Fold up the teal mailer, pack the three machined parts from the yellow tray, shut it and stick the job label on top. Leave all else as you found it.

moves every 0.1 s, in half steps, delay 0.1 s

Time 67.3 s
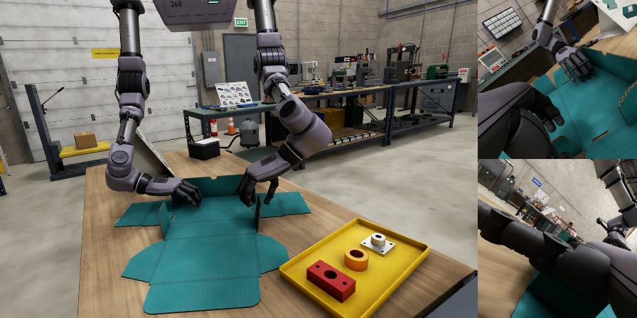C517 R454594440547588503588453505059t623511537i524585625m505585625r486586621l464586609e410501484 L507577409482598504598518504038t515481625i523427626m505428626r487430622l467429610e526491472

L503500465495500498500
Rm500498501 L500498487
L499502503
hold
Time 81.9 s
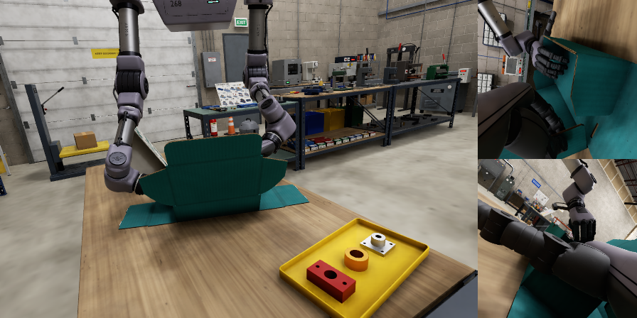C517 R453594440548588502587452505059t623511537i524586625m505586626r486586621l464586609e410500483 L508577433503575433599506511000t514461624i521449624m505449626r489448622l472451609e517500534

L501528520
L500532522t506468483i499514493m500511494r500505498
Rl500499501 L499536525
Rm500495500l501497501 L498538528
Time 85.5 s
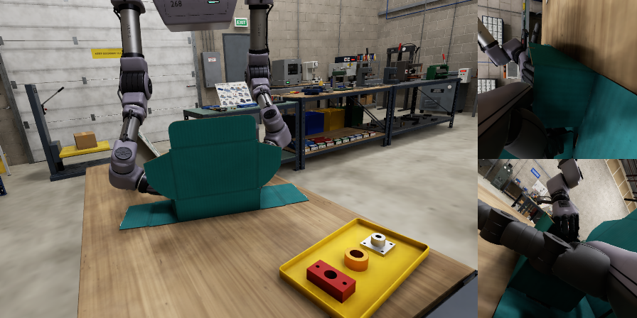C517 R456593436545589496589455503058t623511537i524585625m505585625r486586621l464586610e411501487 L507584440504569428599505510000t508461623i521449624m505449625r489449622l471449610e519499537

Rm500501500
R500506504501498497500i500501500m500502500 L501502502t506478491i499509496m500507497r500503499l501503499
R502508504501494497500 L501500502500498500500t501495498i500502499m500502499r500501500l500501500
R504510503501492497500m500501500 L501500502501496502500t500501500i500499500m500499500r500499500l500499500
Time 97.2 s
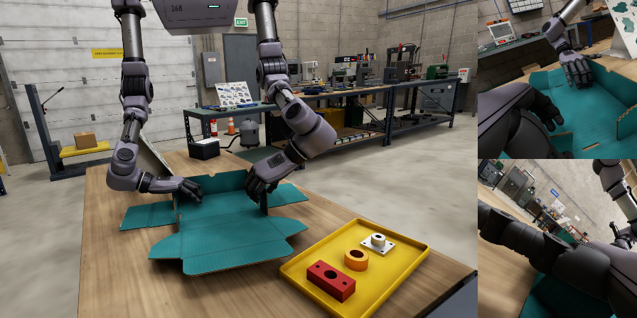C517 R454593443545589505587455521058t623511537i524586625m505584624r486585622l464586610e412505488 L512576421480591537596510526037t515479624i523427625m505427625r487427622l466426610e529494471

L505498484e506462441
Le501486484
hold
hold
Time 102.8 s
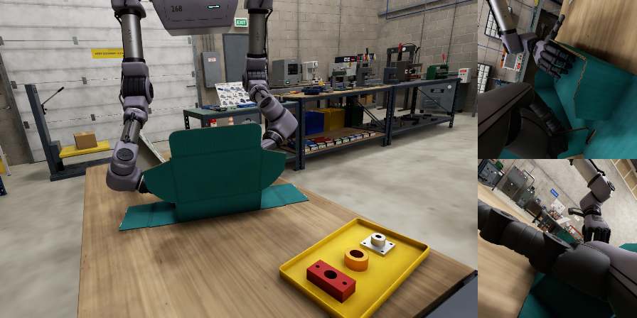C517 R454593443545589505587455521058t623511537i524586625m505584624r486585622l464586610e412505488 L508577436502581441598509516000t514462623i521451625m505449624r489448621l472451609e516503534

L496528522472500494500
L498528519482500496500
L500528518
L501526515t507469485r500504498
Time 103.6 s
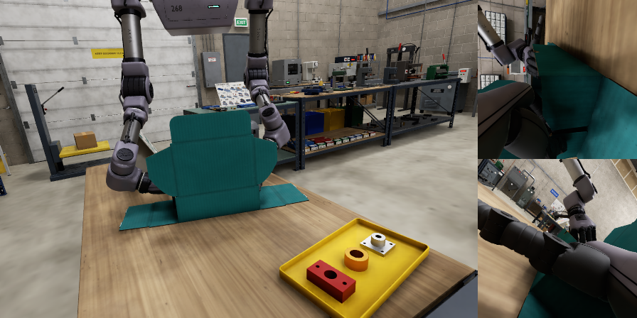C517 R454593443545589505587455521058t623511537i524586625m505584624r486585622l464586610e412505488 L508582440506568427599507514000t512461623i521450625m505448624r489447621l472451609e518501542

hold
R503506505
R506498495
R511498472501512497500
R513502455505520497500
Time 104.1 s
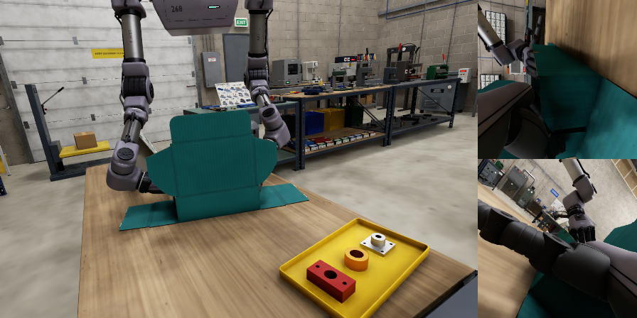C517 R455593441545589505587455520057t623511537i524586625m505582625r486585622l464586610e412505487 L508582441506568427599507514000t511461623i521450626m505448624r489447622l472451609e518501541

R510504466506516499500 L497514508
R505506488504506500500
R504512503505500502500
R502516504 L499514507
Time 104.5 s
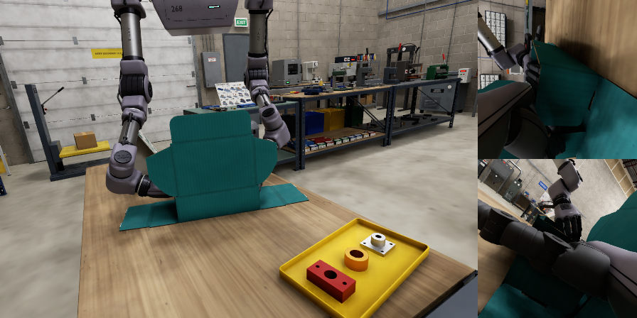C517 R457593435546589504588454510057t623511537i524586625m505582624r486585622l464586610e413504482 L508582441506568427599507514000t511461623i521450626m505448624r489447622l472451609e518501541

R502516504
R501516506
hold
hold
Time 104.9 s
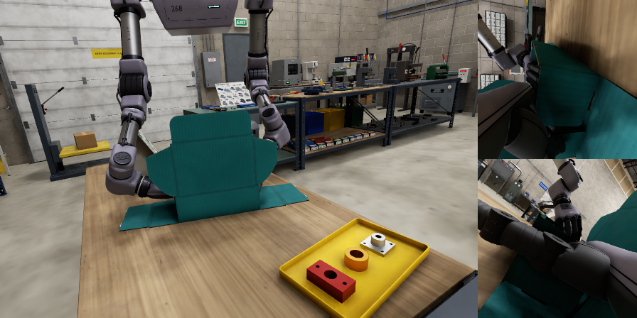C517 R457594435546589504588454511058t623511537i524586625m505583624r486585622l464586610e413503481 L508582441506568427599507514000t511461623i521450626m505448624r489447622l472451609e518501541

L499512507t505483494i499511496m500504498r500502499
L500508504505502502500t501500500i500499500m500501500r500501500
L502504504t500501500m500499500r500499500l500499500
L504498503505502502500
L504488503508502503500t500500499i500499500m500499500r500498500l500498500
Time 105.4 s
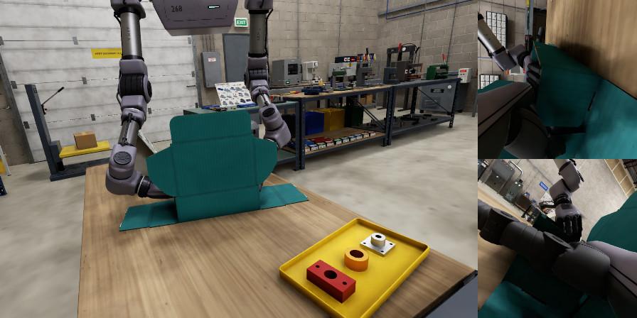C517 R457594435546589504588454511058t623511537i524586625m505584624r486585622l464586610e413503481 L507583441505570428599507514000t510463623i521449626m505447625r489446622l472451609e518501541

L504482503508502503500m500499500l500498500
L503474505511500504500t501504500i501494501m500495500r500495500l499495500
L502466508513500504500t503509501i501486501m500491500r499492500l498491500
L500460513519500506500t503512501i501486500m500488500r499492499l496483501
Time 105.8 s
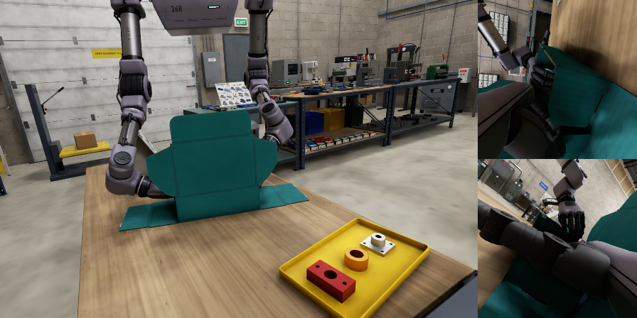C517 R456594435546589504588454511058t623511537i524586625m505584624r486585622l464586610e413503481 L508579442502574433599509513003t511464623i521447626m505445625r488444622l471449609e518501542

L503456519523502506500t503512501i501485500m500487501r499491500l497487501
L506458517525502505500t502510501i501490499m500489501r499490500l497486500
L512464514527500504500t501505500r499491500
L517474512526500503500i500498499
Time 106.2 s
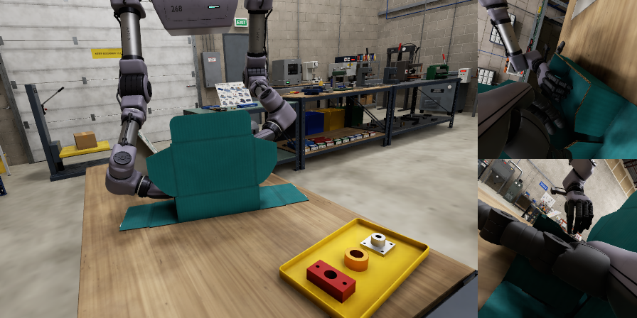C517 R456594435546589504588454511058t623511537i524586625m505584624r486585622l464586610e413503481 L508570445498584446598511514033t514478624i523429626m505430625r487433622l468432610e517500545

L525478510525500501500t500499500
L536482509524498499500l500499500
L546484511522498495500
L553488512523498493500
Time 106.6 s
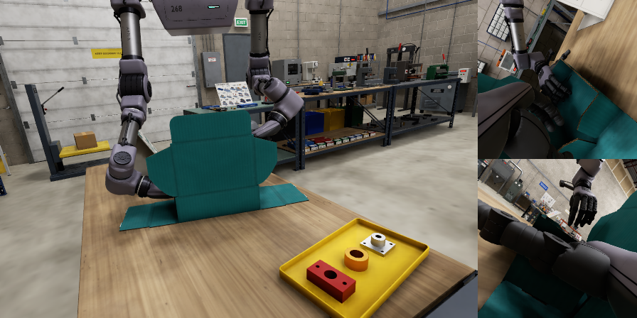C517 R456594435546589504588454511059t623511537i524586625m505584624r486585622l464586610e413503481 L514565449497594465598509517036t515479624i523428625m505427626r487427621l466427609e524501542

L559490511525496492500
L568492511526494489500
L568494511526494489500
L545498504
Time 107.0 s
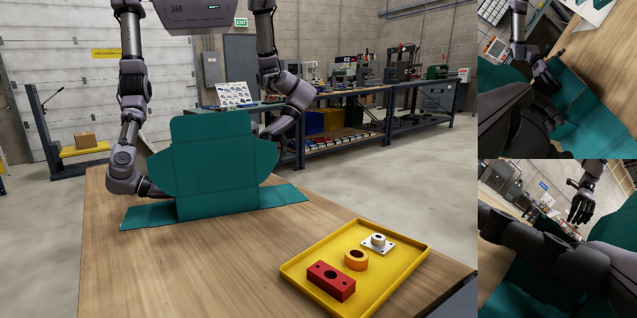C517 R456594435546589504588454511059t623511537i524586625m505584624r486585622l464586610e413503481 L526563452504598480598501521036t515479624i523428625m505427626r487427621l466427609e533501540

L517500503505500497500
hold
hold
hold
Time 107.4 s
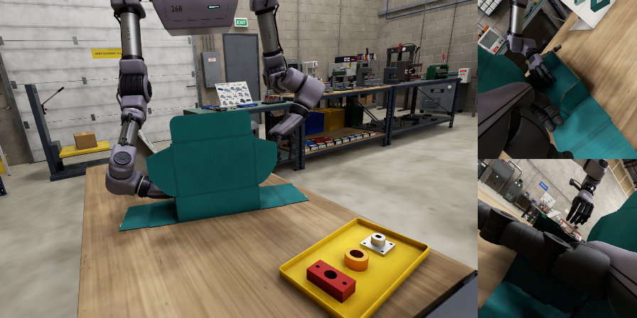C517 R456594435546589504588454511059t623511537i524586625m505584624r486585622l464586610e413503481 L531562453506599488598496522036t515479624i523428625m505427626r487427621l466427609e538501538

hold
L500500500
L499500498
hold
hold
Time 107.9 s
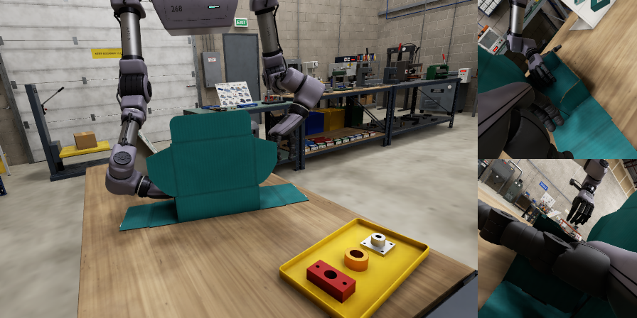C517 R456594435546589504588454511059t623511537i524586625m505584624r486585622l464586610e413503481 L531562452507599488598496522036t515479624i523428625m505427626r487427621l466427609e537501538

hold
Lt505498500i500496500m500499500
Lt528486498i502478499m500488502r500495501l500499500
Lt548465486i505454491m500468503r498480502l498491499
Lt548446469i506444481m500435488r496455496l495479496
Lt522436457i505454476m500435477r495444484l492461484
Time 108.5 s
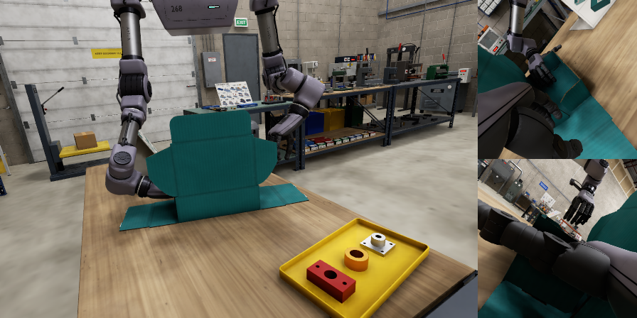C517 R456594435546589504588454511059t623511537i524586625m505584624r486585622l464586610e413503481 L531562452507599487598496522043t553459619i526395622m505406629r486415623l465422609e537501538

Lt496449462i503474481m500453473r495455480l492463479
Lt486470478i502488488r497475484l495477484
Lt488488492i501494494m500493493r499490491
Lt495496497r499493492l499495496
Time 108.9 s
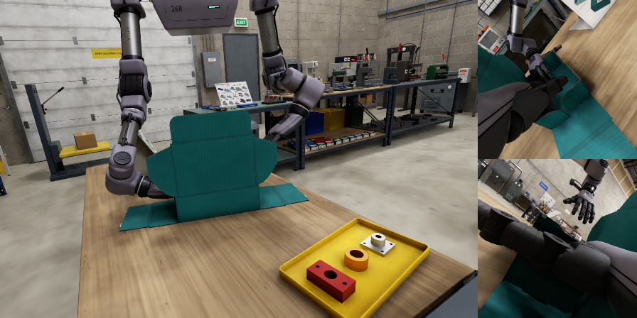C517 R456594435546589504588454511059t623511537i524586625m505584624r486585622l464586610e413503481 L531562452507599488598496522032t561400576i530359599m505348603r481361604l457383590e537501538

L526500507504498496500t497498499l499497497
R503516505501500502500 L569500517514498488500t498499499l499497497
R503516505498500501500 L597504523521498483500t498499500
R503516505497502499500i500499500 L596510521518498482500
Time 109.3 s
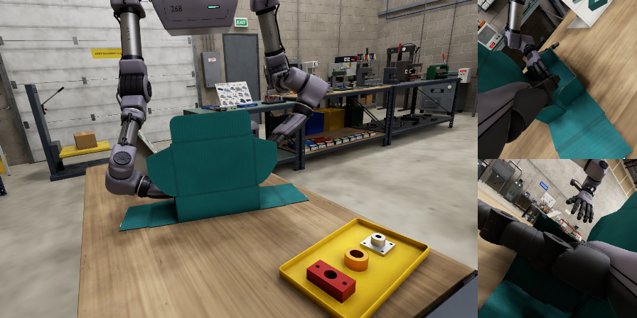C517 R456594435546589503588454512059t623511537i524586625m505584624r486585622l464586610e413503481 L538562454510599493597491522031t557397575i530356597m505346602r480356598l456379587e543500538

R501516506497502499500i500498500 L588518523515498481500l500499499
R500516509496500500500 L582524521512498480500
Ri500497500 L576534518510498479500
Ri500496500 L566542516505500479500
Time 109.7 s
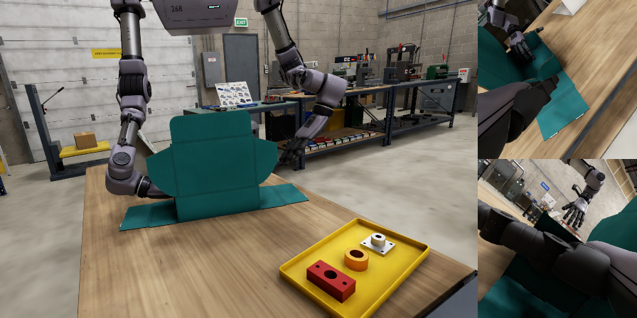C517 R457594434547588500587453514059t623511537i524586625m505585624r486585622l464586610e412503481 L558566460524597505595476522030t556396575i530357597m505346602r480356597l456378585e556496536

L560550517505500479500
L555562515505500479500
L538554512503500483500
L514526506
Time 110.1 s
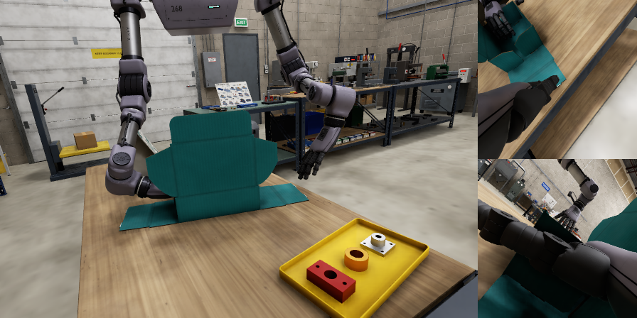C517 R457594434547588500587453514059t623511537i524586625m505585624r486585622l464586610e412503481 L572577463538592510590461521030t556396575i530357597m505347602r480356597l456378585e555497533

L504506504
hold
hold
hold
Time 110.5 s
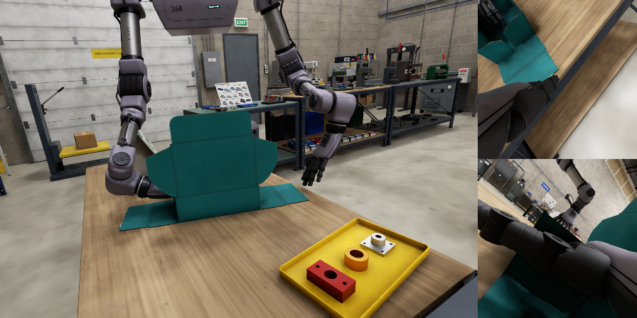C517 R457594434547588500587453514059t623511537i524586625m505585624r486585622l464586610e413503481 L574580463541591510588458520030t556396575i530357597m505347602r480356597l456378585e554498532

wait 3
L497518499501502497500
L495532494
Ri500499500 L490524494501502497500
L489508496
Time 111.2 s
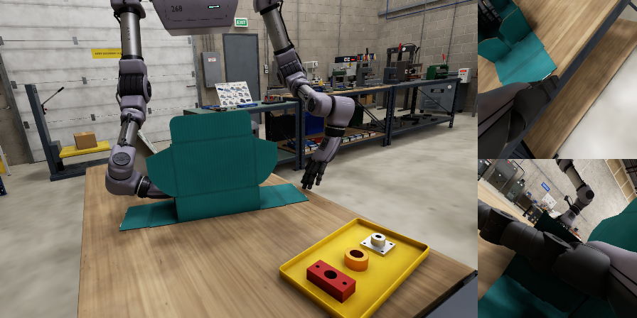C517 R456594434547588500587453514059t623511537i524586625m505585624r486585622l464586610e412503480 L574584463542590510588457520030t556396575i530357597m505347602r480356597l456378585e551500530

L483504502
Ri500498500 L480502501
L486502503m500501501
Ri500497501 L490502503
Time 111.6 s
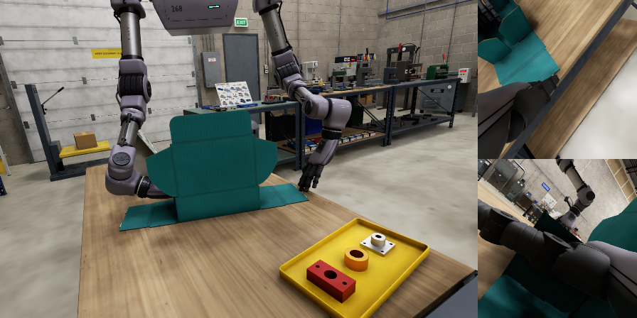C517 R457594434547588500587453514059t623511537i524586625m505585624r486585622l464586610e412503480 L571584461542590509588457519030t556396575i530357597m505347602r480356597l456378585e548501529

L493500504
L495496503
Ri500499499 L497488504m500497497
L497482504m500496496
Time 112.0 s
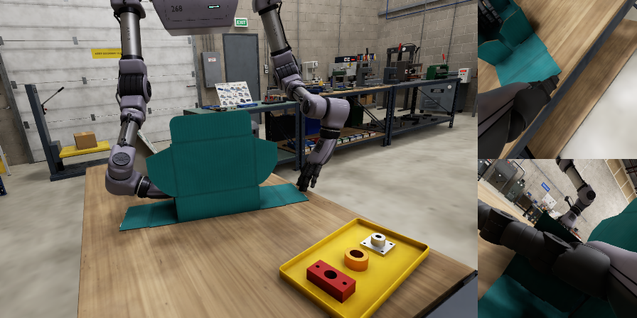C517 R456594434548588500587453514059t623511537i524586626m505585624r486585622l464586610e412503480 L570583461542590509588457519028t556396575i530357597m505350605r480356597l456378585e547501529

L496476504m500495495
Ri500498499 L492474502
L489474501m500495494
Ri500497501 L485474501m500493492
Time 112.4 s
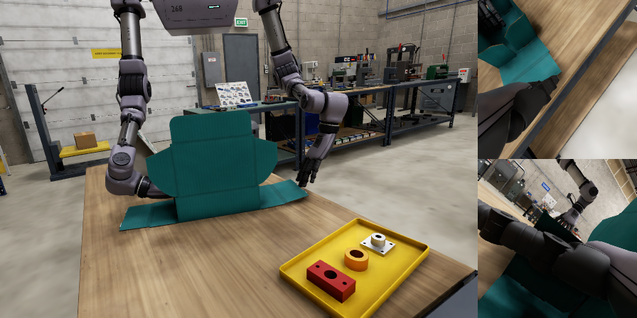C517 R457594434547588500587453514059t623511537i524586625m505585624r486585622l464586610e412503481 L569579461543590509588456519028t556396575i530357597m505350606r480356597l456378585e548501531

L479474499
L477476498m500491490
Ri500500501 L474480497m500489487
Ri500501501 L472482498m500488485
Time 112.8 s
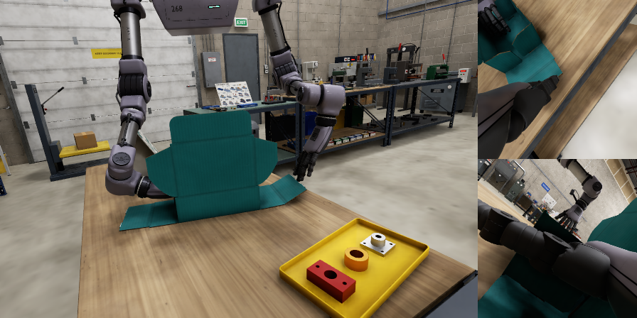C517 R457594434548588500587453514058t623511537i524585625m505585624r486585622l464586610e412503480 L566573461544589510587455519027t556396575i530357597m505352609r480356597l456378585e547501532

L470484497m500487484
L470484497m500487483
Ri500499499 L489478501m500488484
Ri500501499 L517478507m500489485
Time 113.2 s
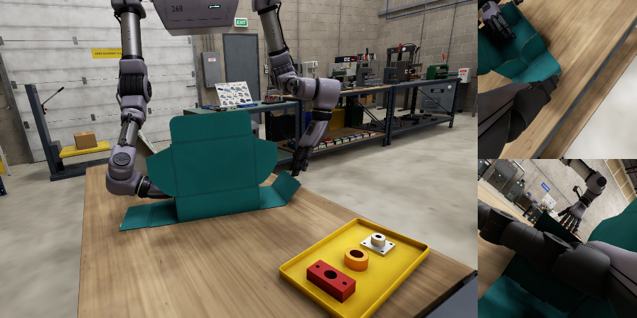C517 R457594434548588500587453514059t623511537i524586626m505584624r486585622l464586610e412503480 L562568460543590509588456519028t556396575i530357597m505349606r480356597l456378585e544501533

L554500513m500502502
Ri500498500m500494500 L569532517m500506508
Ri500496500 L554566513501500502500m500507509
Ri499494500 L531582509499500503500
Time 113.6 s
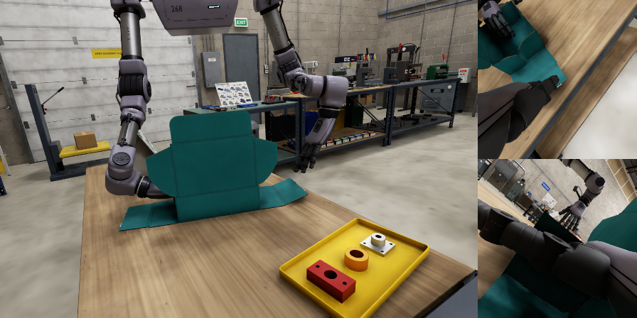C517 R456594434547588500587453514060t623511537i524587625m505585624r486585622l464586610e412503481 L572571462543590510588456519031t556396575i530357597m505344598r480356597l456378585e555498533

Ri499494500 L512554505
Ri499493501 L504520504
hold
hold
